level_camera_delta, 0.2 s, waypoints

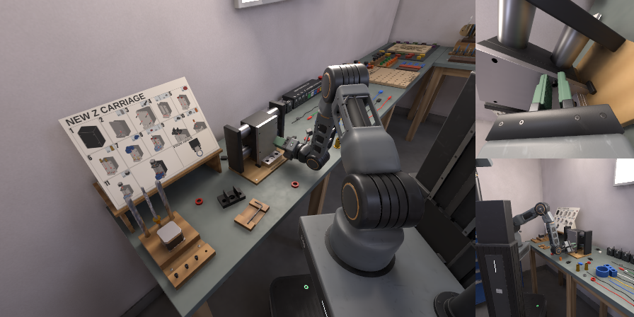R 132 555 826, -71 0 71, 41 81 41, 14. Base. Camera 637, -5 61 79, 100 8 0

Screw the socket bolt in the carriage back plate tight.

R501500500541500460500 B500500500
